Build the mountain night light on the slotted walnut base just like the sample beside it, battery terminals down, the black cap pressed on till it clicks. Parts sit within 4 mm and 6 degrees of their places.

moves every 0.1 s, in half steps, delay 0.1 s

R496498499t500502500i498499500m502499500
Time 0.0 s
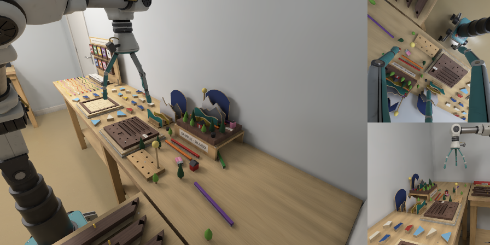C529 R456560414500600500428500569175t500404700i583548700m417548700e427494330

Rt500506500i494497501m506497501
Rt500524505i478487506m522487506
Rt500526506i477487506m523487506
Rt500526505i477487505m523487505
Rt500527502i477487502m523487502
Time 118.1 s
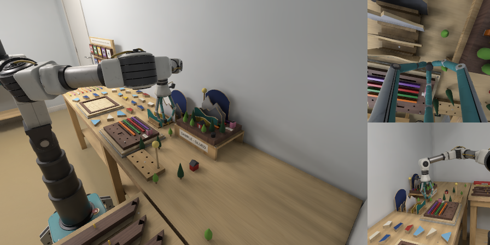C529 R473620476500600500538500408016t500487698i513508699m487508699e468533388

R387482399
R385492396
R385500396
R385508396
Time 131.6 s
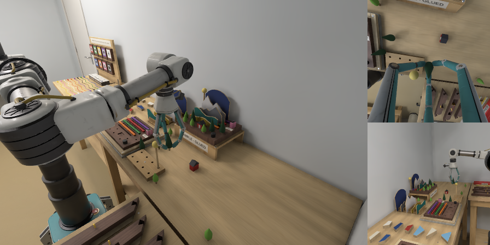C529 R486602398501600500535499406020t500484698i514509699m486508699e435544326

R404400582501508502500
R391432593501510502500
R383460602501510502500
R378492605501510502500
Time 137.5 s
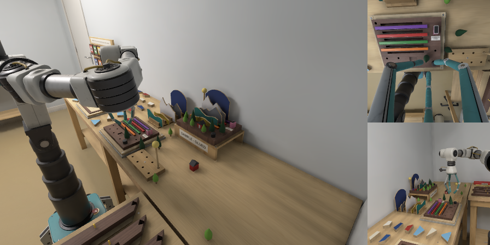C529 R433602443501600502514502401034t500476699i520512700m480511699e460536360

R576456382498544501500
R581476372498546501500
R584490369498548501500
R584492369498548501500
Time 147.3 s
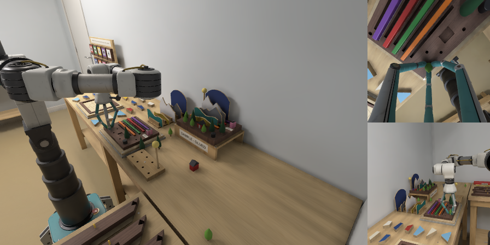C529 R400627470498600501439499421016t500486699i512507699m486508699e469550413

Rt500509497i486492495m514492494
Rt500502499i497498499m503498499
Rt500499500i501500500m499500500
Rt500499500i501501500m499501500
Rt500498500i501501500m499501500
R497498499t500498500i502501500m498501500
Rt500497500i503501500m497501500
Rt500498500i503502500m498501500
Rt500498500i503501500
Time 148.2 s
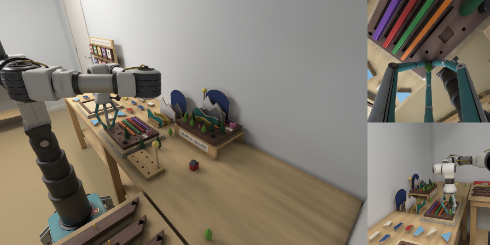C529 R400627470498600501439499421025t500482699i516509700m483510699e469550413

Rt500498501i502501500
hold
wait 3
R498476501t500497500i502501500m497502500
R502452499
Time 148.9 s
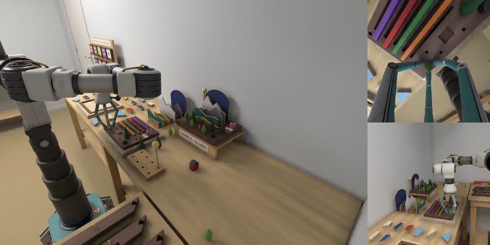C529 R400627470498600501439499421029t500479700i518511700m482510699e469550413

R516424499m498501500
R537412497499498498500
R576424495501494497500
R613450492499492498500
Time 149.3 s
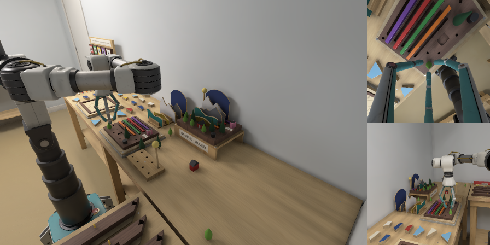C529 R404615470498600501440500420034t500476700i520512700m480512699e469544410

R639482488500490500500
R649504487499490498500
R649514487499488498500e488504397
R649518489499488496500
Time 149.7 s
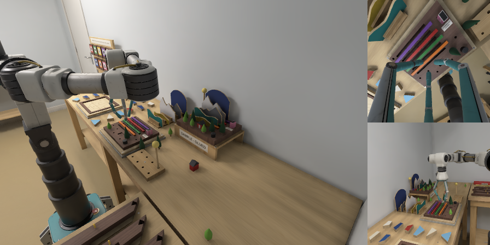C529 R427612468498600501444500417034t500476700i520512700m480512699e469543391

R649518489499488496500
R649520489501490496500
R649520487501490497500
R647518487501490497500
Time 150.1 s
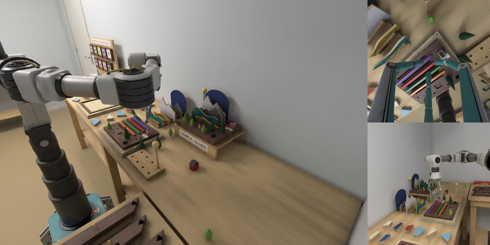C529 R453615466499600500450500414034t500476700i520512700m480512699e467544380

R637516488499490498500
R621514491499490496500
R592518494
R560522496501494496500
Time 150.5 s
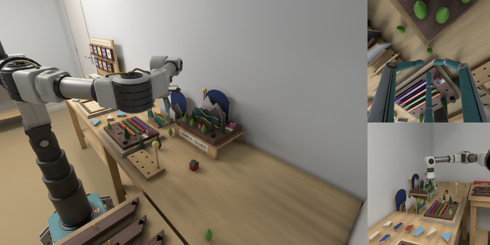C529 R476618465499600500455500411034t500476700i520512700m480512699e466545376

R529518497
hold
hold
hold
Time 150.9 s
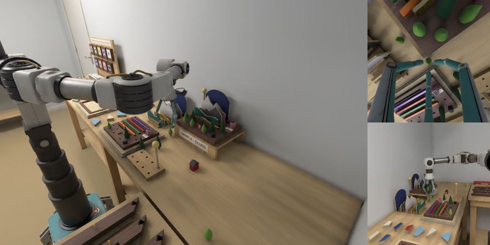C529 R482621464500600500457500410034t500476700i520512700m480512699e466546376

hold
R498498501
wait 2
R498510501
R499524503
R499542503
R499550503
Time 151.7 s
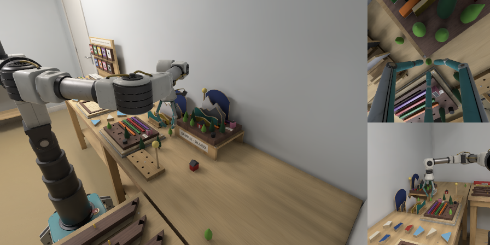C529 R483623464501600500457501410034t500476700i520512700m480512699e467547377

R498550501
R496542501
R496524501
hold
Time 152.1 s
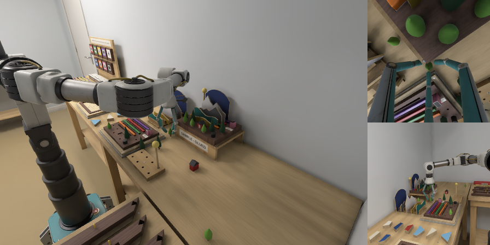C529 R483632465500600500457500410034t500476700i520512700m480512699e467550377

hold
hold
Rt500503500i497498500m502499500
Rt500506500i495497500m504498500
Rm504498500
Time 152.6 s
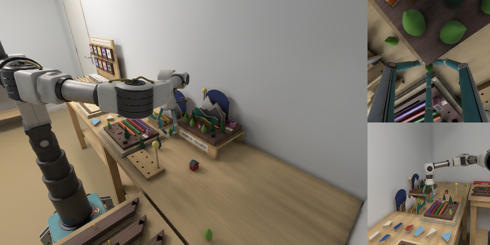C529 R483633465501600500457501410033t500477700i519511700m480512699e466550377

Rt500506500i495497500m504498500
Rt500506500i495497500m504498500
Rt500506500i495497500m504498500
Rt500502499i498499499m501499499
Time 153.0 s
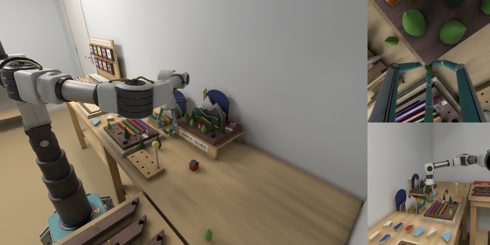C529 R483633465501600500457501410020t500485700i513508700m485509699e466550377

Rt500507497i490494496m509494497
Rt500513495i483490492m516490493
Rt500517494i478487490m521488491
R497494499t500516494
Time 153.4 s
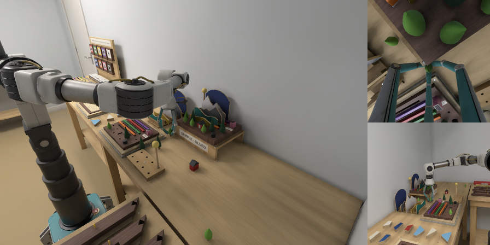C529 R483633465501600500457501410017t500487699i512507699m486509699e466550377

R496476499e500486494
R488456502
R461442508m520488492
R427438515
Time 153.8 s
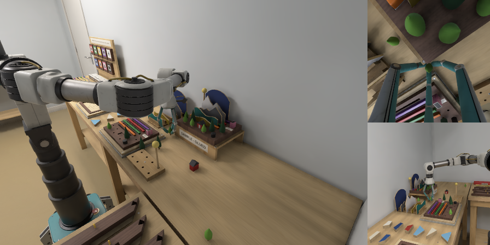C529 R483630465501600501457501410016t500487699i512507699m486509699e467549377

R396438522
R374442525
R362452527
R354464529
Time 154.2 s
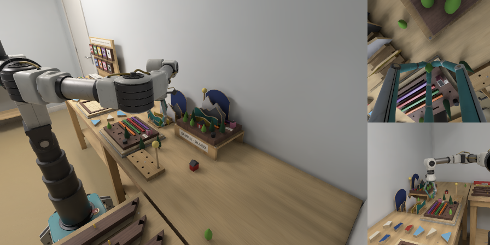C529 R468620467501600501457501410016t500487699i512507699m486509699e467546379

R352478528e509492549
R350486530e510494564
R350494530e510496572
R350500530e508502586
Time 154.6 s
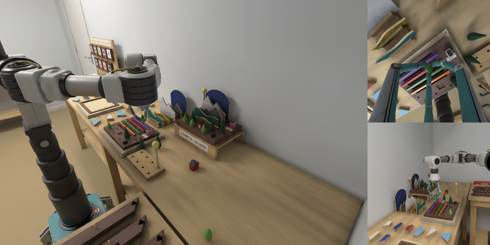C529 R444616472501600501457501410016t500487699i512507699m486509699e469544388

R350504528e504506599
R353506527e498508608
R364508526e494508607
R379510523
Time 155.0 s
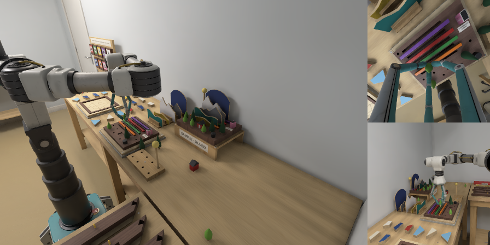C529 R419617477501600500457501410016t500487699i512507699m486509699e469544406

R413522517
R444530509
R474526504
R489514499501500502500
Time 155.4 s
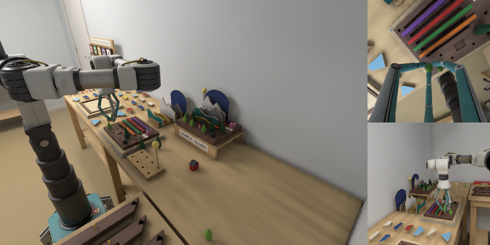C529 R402620480501600500457501410016t500487699i512507699m486509699e467546421

hold
hold
R498498501
hold
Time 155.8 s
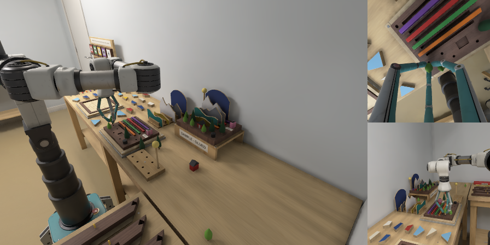C529 R401622480500600500457501410016t500487699i512507699m486509699e467548421

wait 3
R498500501499500503500
R501504502497498505500
R501508502496498508500
R501510502
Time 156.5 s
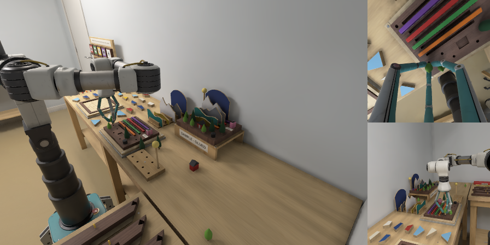C529 R401622480499600500457499410016t500487699i512507699m486509699e467548421

R498510501
R496510501
R496510501
R496510501t500514495i478488490m521488491
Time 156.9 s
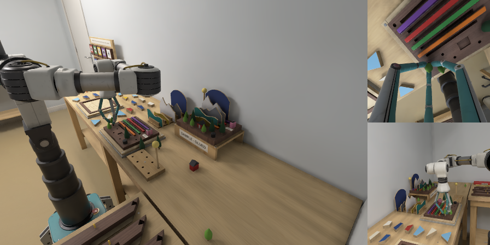C529 R402624480496600498457497410016t500487699i512507699m486509699e467550420

R496512501
R496512501
R496510501
R498508501
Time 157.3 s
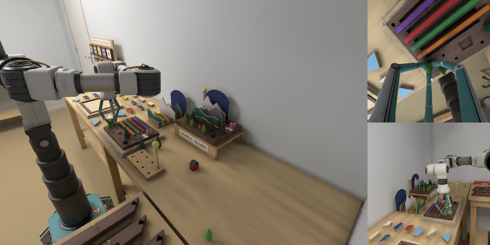C529 R402626480497600499457497410016t500487699i512507699m486509699e467551420

hold
hold
R496498501
hold
